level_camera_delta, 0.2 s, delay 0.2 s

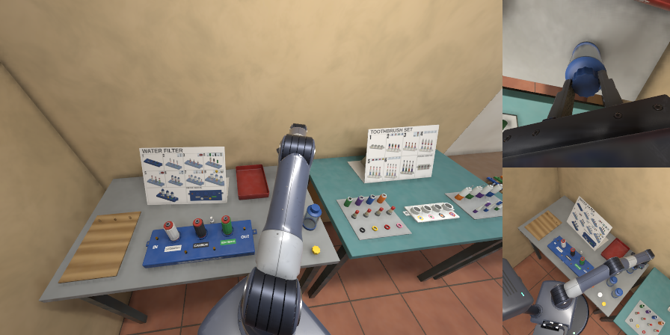R 214 662 730, 0 100 0, -60 0 80, 37. Base. Camera 790, 0 67 74, 100 0 0

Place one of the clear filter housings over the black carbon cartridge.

R500489499500500500463 B500500500
